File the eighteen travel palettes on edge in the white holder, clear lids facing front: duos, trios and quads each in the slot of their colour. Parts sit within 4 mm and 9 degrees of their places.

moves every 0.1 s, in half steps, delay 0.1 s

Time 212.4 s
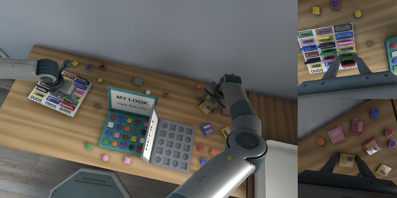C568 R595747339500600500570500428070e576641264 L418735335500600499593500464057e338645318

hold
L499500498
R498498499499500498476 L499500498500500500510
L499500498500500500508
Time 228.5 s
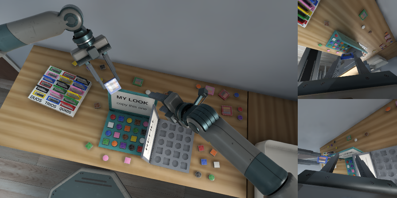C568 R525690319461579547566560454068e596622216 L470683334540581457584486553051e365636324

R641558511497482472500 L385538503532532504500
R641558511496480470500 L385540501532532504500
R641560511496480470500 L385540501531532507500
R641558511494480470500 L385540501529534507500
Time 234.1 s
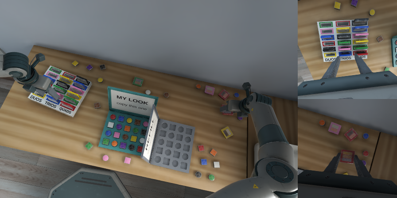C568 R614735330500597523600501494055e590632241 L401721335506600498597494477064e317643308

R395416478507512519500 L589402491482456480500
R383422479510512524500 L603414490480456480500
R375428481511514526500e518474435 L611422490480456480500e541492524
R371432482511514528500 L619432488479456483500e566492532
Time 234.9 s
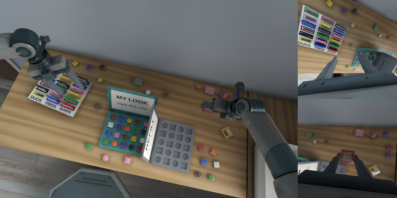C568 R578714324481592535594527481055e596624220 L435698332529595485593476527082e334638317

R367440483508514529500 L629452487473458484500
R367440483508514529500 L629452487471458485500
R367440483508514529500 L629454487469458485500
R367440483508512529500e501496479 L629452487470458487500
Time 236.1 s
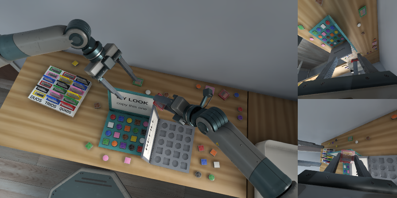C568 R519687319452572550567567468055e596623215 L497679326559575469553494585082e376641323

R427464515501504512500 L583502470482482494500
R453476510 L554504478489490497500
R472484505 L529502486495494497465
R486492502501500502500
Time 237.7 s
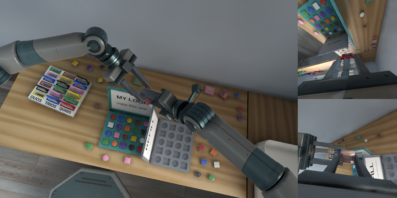C568 R510683322449569551563571467066e595620221 L508680323563571467546501589051e384644322

R498498499500500500500
R501496496500500500518 L490496503502502499500
R506494492499500498500 L479494507e490492503
R513492488499500496500 L459492517506506500500
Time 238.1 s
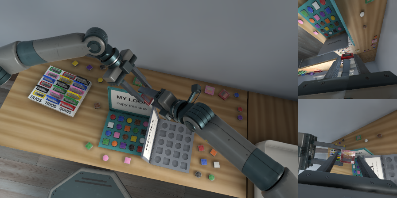C568 R510683322449569551563571468084e595620221 L508680323563571467546500589051e384643323

R519488485497498490500 L435490529513510501500
R525488483496498485500 L414492541521518503500
R527486483492496477500 L395494550528526505500
R527486485491494471500 L386502554533532508500
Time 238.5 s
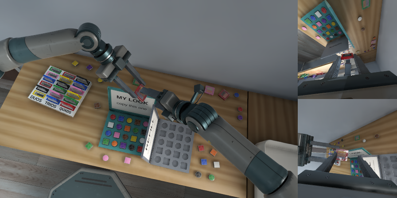C568 R513681320452572550567567467084e596619219 L499679327560574469551494586051e376641324

R525486485489492466500 L380508556535534509500
R523488486488492462500 L379512558535536509500e441472503
R521488486486492460500 L379514558535538509500
R521488486486492460500 L378516556535540509500
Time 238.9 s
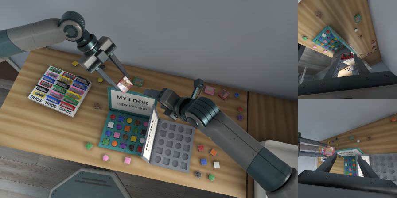C568 R517680318464582544579552467084e594615223 L481680336552581473566482573051e365637324

R521488486486492462500 L378520556534540512500
R521488486484490463500 L378520556532540512500
R519490487484490463500 L380518556530542513500
R519490487484490461500 L380520556530542513500
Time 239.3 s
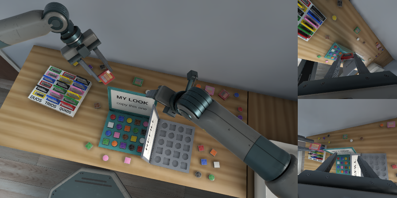C568 R521678316480591536589532467084e592609231 L462684345541588479581475553051e356635323

R519488487484490463500e470450561 L380520556529542515500e453482496
R519488487483490465500 L380524556529544515500e455482493
R517488487484492469500 L380528556527544516500
R513492488488494476500 L382534555525544516500
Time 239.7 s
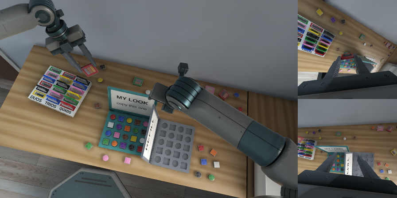C568 R524677314495596528594514470084e589604237 L446687353532593484591474532051e350633322

R511492493491496482500 L384540555523544517500
R507496494 L389550551521544517500
R503496495496498493500 L397562547522546519500
L404576544520546520500
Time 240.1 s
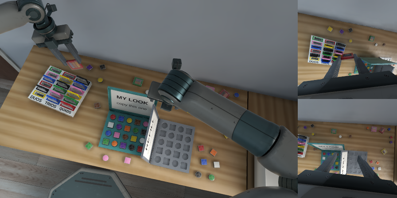C568 R526676313505597522596501472084e586600242 L426694363519598490598481503051e342634321

R499498498 L417590538520546520500e488522495
L431598530518544520500
L448602524515540519500
L465592515512534515500
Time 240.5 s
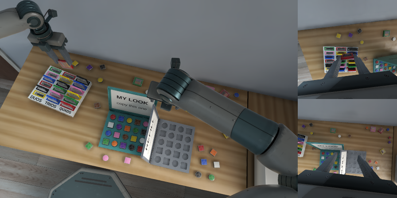C568 R526676313506597522596500473084e585599243 L414708369507600497597492477051e341637320

L479574507507524511500
L488548503506516507500
hold
hold
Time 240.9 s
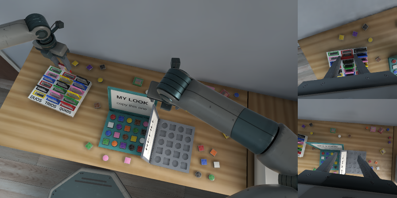C568 R526676313506597522596500473084e585599243 L410719371501600500593499464051e342642319

hold
L499500498
hold
hold
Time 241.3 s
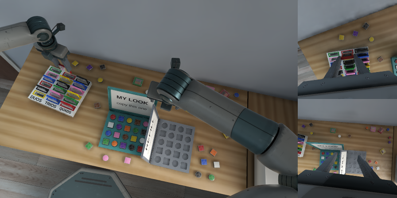C568 R526676313506597522596500473084e585599243 L410720370500600501593500463051e342642319

hold
hold
R499498496
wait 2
R495504503 L498506499
R491508513 L498516499500498500500
R482520527 L498534499
R474528542 L498548499
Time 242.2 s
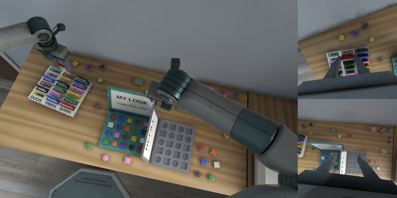C568 R526677314506597522596500473084e585599245 L410722370500600501593500464051e342643319

R463540557 L498556499
R456550571502500499478 L497558497
R450558579e448512594 L498552499
R449562583e442516596 L498544499e512520499
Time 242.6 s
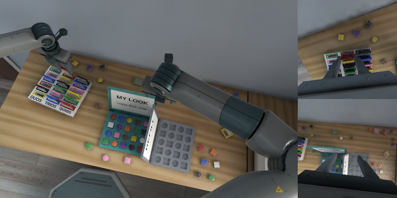C568 R521684323506597521596500473063e579600256 L410730370500600500593500464051e343648319

R449564583e440522594 L498530499502500499504
R450566585e437528593 L498516499500500500510
R451568583 L498506499500500500508
R453572582 L499500498
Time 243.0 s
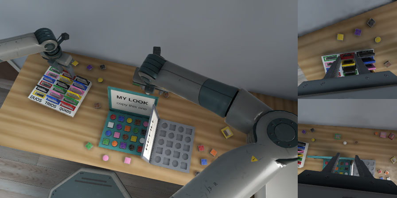C568 R514693335507597521596500473062e572603267 L410735371500600501593500464062e344649319

R457576579 L499498498
R458578577
R461582574
R465586571e436558564
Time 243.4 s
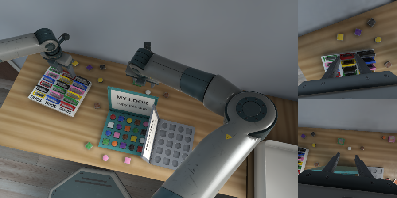C568 R507705348507597521596500473062e562609279 L410736371500600500593500464059e344649319

R470592566e438560557 L499488496
R475596562 L499478496498498499500
R481600554 L500456494493492498500
R486600549 L503440489488486495500
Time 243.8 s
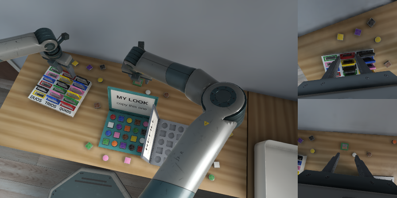C568 R502721360506597521596500473062e550621290 L410734370501600500594499465059e344648319

R492592539 L510428481480478493500
R495580530 L514424474471474493517
R497560521 L519424468467468492500
R499544513 L522426463463466491500
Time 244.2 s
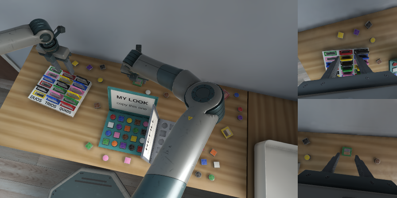C568 R500735366506597522596500473062e545631294 L411724368505599490597493476076e344645320

R500524506 L522430459461464494500
L524432457459466494500
L527434452460466496500
R499500498 L527436452458466498500e531488507
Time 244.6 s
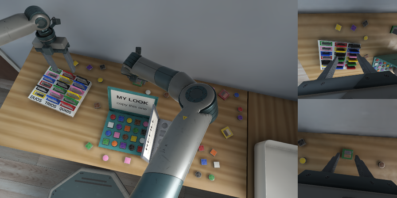C568 R500740368506597522596500473062e544633295 L415713362512595471599486497076e347643321

L527436452459466500500
L527436452457468501500
L528438449457470503500
L528440449455470503500
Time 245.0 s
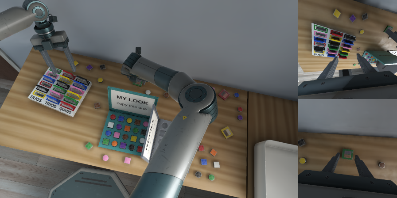C568 R500740368506597522596500473062e543633295 L419704356519588456598487515076e350641321

L527442452458472505500
L525446454460476506500
L521456461469482506500
L515468471478486504500
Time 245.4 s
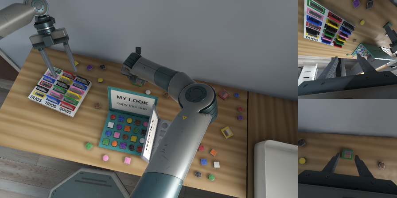C568 R500740368506597522596500473062e543633295 L423696349525576441594495533076e353642322

L508480482486492502500
hold
hold
L499496496500500500500
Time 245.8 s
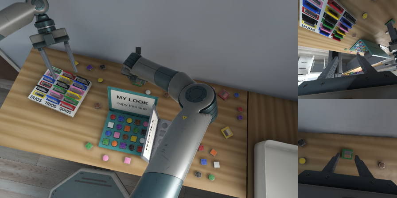C568 R500740368506597522596500473062e543633295 L425692346527570434592500538076e354642322

hold
L499498498
hold
hold
R500504500
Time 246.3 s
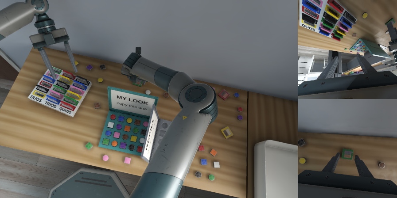C568 R500740368506597522596500473062e544633295 L425692346527571435592500538076e354642322

R501512502498500501500
R501524504
R503532505
R503532505
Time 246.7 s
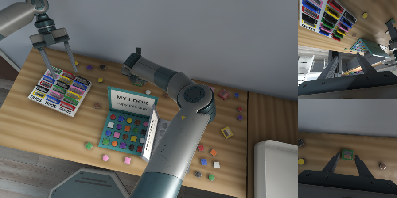C568 R500743369506598521596500473062e542635295 L425692346527571435592500538076e354642322

R503526503
R501516502501498502500
hold
hold
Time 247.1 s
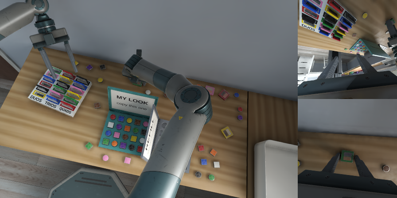C568 R501747369505598521596500473062e541638295 L425692346527571435592500538076e354642322

R499500498 L499498496
hold
R499498498500500500476
hold
hold
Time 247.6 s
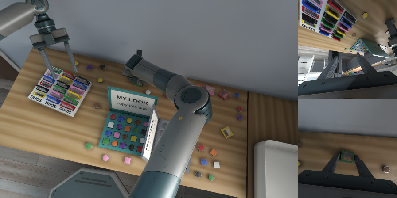C568 R501747369505598521596501474049e542638295 L425692346527571435592500538076e354642322

hold
R499496496
R498488494502498499500 L500500494
R498474492502494499500e502482501 L503500489
R497454488502486499500 L507504480
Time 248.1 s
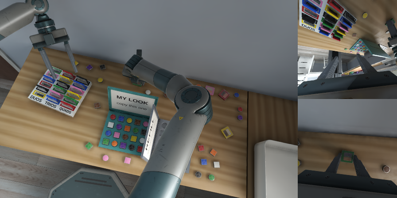C568 R501746369505597522597501475049e542637295 L425692345527571435592500538076e354642322

R496434485502476499500 L511506470
R494420479504464501500 L515512461
R494410477506456500500 L517514452
R494406477508450500500 L519516452e486512495
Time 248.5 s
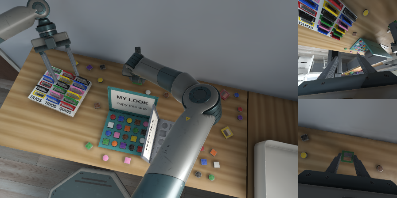C568 R500735367501597524600501490049e548629292 L427694340527571435592500538076e351644321

R492404477508448500500 L517514454
R492406475510448499500 L513510464
R489406474510448497500e539448467 L511506472
R487408472512448497500e535450468 L508504482
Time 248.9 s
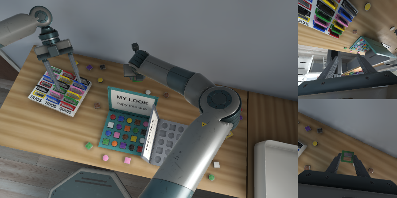C568 R499722364495596528599501515049e554623288 L430696335527571435592500538076e349645321

R483408473512448497500e535452466
R478412471514448496500e531454467 L500500494
R473414466515448496500e529460468
R465418461515448494500
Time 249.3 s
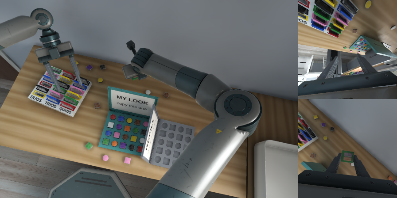C568 R496707359488593533589496545049e561613281 L431696333527571435592500538076e348646320

R458424459517450494500
R450430457517450494500
R443440455519450493500
R434450453519450493500
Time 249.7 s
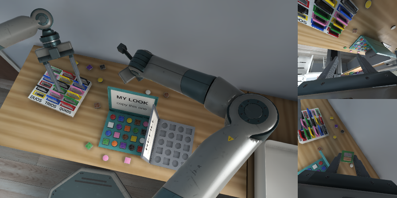C568 R490697354482591537576489564049e564609277 L431696333527571435592500538076e348646320

R429464450519450493500
R423476450521452493500e493488504
R421486450522452490500
R417498451522452490500
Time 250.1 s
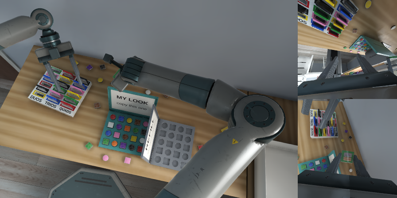C568 R478691346475587542554476581049e565606276 L431696333527571435592500538076e349646320

R417508451524452490500
R418516453524454490500
R418518453526454489500
R416522454526454489500e470528535
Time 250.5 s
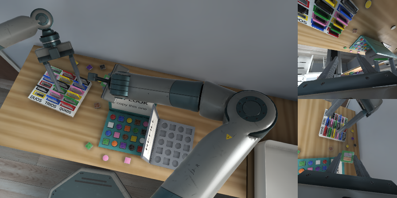C568 R466693339469583546530463588049e562608280 L431696333527571435592500538076e349646320

R416524456526456489500e464530538
R416524456528456489500
R417524458528456489500
R415522460530456488500
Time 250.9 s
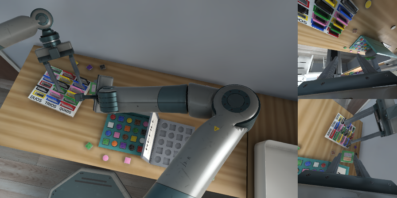C568 R455697333463579549509450586049e558612284 L430696333527571435592500538076e349646320

R414520464531458486500e446538545
R413514477531460486500e440528547
R415508489529462486500e435516546
R423498507526468489500e440506538
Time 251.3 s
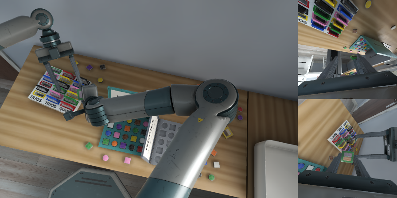C568 R440700328457573553484436575049e547618292 L431696333527571435592500538076e349646320

R437490520520476491500
R457486524515484494500
R473486522 L499498498500500500465
R485488514
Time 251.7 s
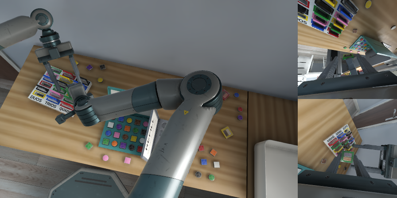C568 R432699331454570555473430566049e540617296 L430696333527571435592500538068e349646320

L499496498
hold
hold
L501500496500500500494
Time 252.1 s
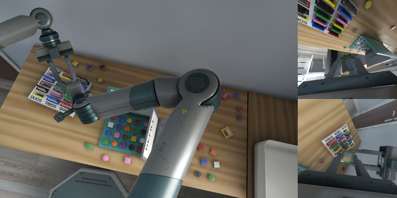C568 R431698332453569555473430566049e539617297 L430696334527571435592500538045e348646320

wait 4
R500496500502500499511
hold
hold
hold
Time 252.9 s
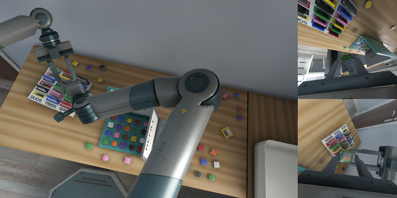C568 R431698333454569555473429565060e539617297 L430696334527571435592500538045e348646320

R504498493498500501518 L499496502
R510494483498502501500 L496494507502500499500
R529486470494506502500 L490494519504502501500
R554480455491514504500 L483492531508504500500
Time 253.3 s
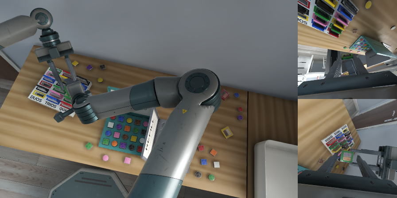C568 R431698332454570555473430566078e541616296 L430696334527571435592500538045e349646320

R584474451486522508500e576486449 L476494543514508498500
R615474458480528511500e601480426 L468496554520512497500
R635476471478534512484e615472410 L462500560526516495500
R649482486477538514500e621474394 L454506562530518496500
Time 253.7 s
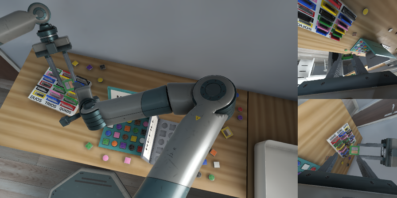C568 R445694325457572555484434574078e555614286 L426695341525575439594496534045e350643321

R654486495475540515500e617478385 L452512560532522496500
R658488503475542515500e609476379 L449516557534522497500
R657486507477542514500e598476377 L448520555534524497500
R657488509477544514500e583480381 L446522553534524497500
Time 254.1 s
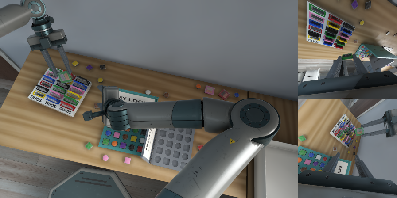C568 R469692325463576553506444583062e573610268 L419697351521584450597489522045e347640321

R657488509478544512500e573482384 L446524553532526498500
R658488511478544512500e565492386 L446526553533526500500
R658488511481544513500e560514387 L445528551533526502500
R658488511481546513500e553524393 L445528551533526502500
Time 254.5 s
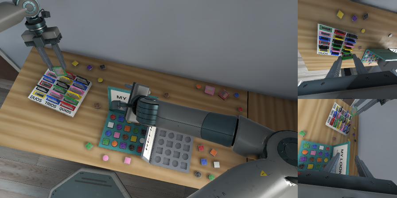C568 R494691327470580552529456585062e585609249 L411702359516591463599486506045e343639320

R657488509483546513500e543522402 L445528549532526502500
R657488509482546511500 L447530549532526504500
R657488509482546511500 L447534549530528505500
R657488509485546512500 L448538547531528507500
